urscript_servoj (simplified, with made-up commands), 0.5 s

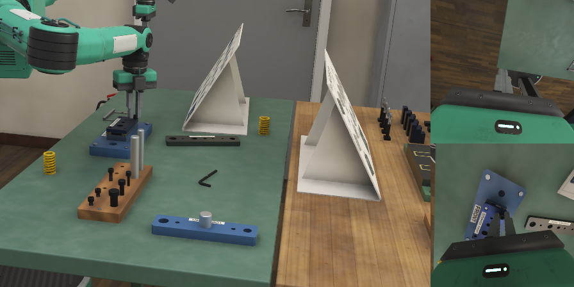R joints 89 68 -96 131 -95 85 135, 423 -295 73, 0 0 -100, 95 30 0, 11. L joints 100 59 -91 121 99 -94 46, 481 263 182, 0 0 -100, -29 -96 0, 0. Torso joints 621. Base. Camera 363 -1947 582, 16 93 -34, 99 -16 5
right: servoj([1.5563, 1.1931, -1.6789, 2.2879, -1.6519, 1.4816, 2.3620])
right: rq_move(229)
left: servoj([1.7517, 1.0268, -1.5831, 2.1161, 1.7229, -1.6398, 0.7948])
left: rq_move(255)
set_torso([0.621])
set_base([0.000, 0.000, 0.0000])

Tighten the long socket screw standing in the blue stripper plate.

right: servoj([1.5507, 1.1929, -1.6760, 2.2860, -1.6574, 1.4806, 2.8930])
right: rq_move(206)
set_base([0.000, 0.000, 0.0001])
